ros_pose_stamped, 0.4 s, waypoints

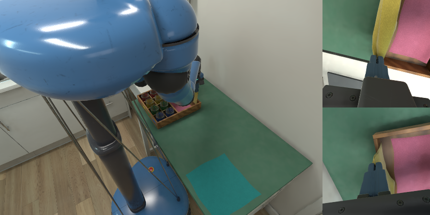R 502 171 137, 14 0 -99, -99 0 -14, 2. L 502 366 137, 14 0 -99, -99 0 -14, 2. Base. Camera -97 -540 920, 30 63 -71, 87 -49 -7
right_pose: {position: {x: 0.5019, y: 0.1710, z: 0.1370}, orientation: {x: -0.704, y: 0.706, z: -0.051, w: 0.050}}
right_gripper: {position: 0.0017}
left_pose: {position: {x: 0.5020, y: 0.3662, z: 0.1367}, orientation: {x: -0.705, y: 0.706, z: -0.049, w: 0.050}}
left_gripper: {position: 0.0022}
base: {forward: 0.0000, left: 0.0000, turn_left: 0.000}

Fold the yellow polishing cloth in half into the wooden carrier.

right_pose: {position: {x: 0.4810, y: 0.1707, z: 0.1228}, orientation: {x: -0.704, y: 0.706, z: -0.052, w: 0.051}}
right_gripper: {position: 0.0029}
left_pose: {position: {x: 0.4813, y: 0.3663, z: 0.1230}, orientation: {x: -0.705, y: 0.706, z: -0.050, w: 0.052}}
left_gripper: {position: 0.0046}
base: {forward: -0.0001, left: 0.0000, turn_left: 0.000}
